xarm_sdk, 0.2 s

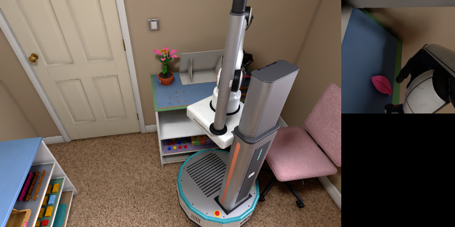R 413 -583 846, -40 -22 -89, 58 -81 -7, 34, tips 22 28 177, 21 105 178, 9 62 105, -14 57 94, -31 55 84. Base. Camera -574 730 1766, 64 -37 -67, -53 -85 -4
arm.set_servo_cartesian([413.5, -583.1, 845.8, -175.7, 26.8, 37.6])
arm.set_gripper_position(210)
arm.move_thumb(21.5, 28.4, 176.6)
arm.move_index(21.2, 104.6, 178.2)
arm.move_middle(9.1, 62.1, 105.2)
arm.move_ring(-14.0, 56.8, 94.0)
arm.move_little(-30.6, 55.4, 84.4)
base.move(0.0, 0.0, 0.0)

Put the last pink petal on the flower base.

arm.set_servo_cartesian([424.4, -598.3, 836.7, -179.2, 29.9, 39.0])
arm.set_gripper_position(211)
arm.move_thumb(21.6, 28.6, 176.6)
arm.move_index(21.8, 104.8, 178.1)
arm.move_middle(8.4, 61.9, 105.8)
arm.move_ring(-14.8, 56.9, 93.6)
arm.move_little(-30.3, 55.4, 84.3)
base.move(0.2, 0.0, 0.0)
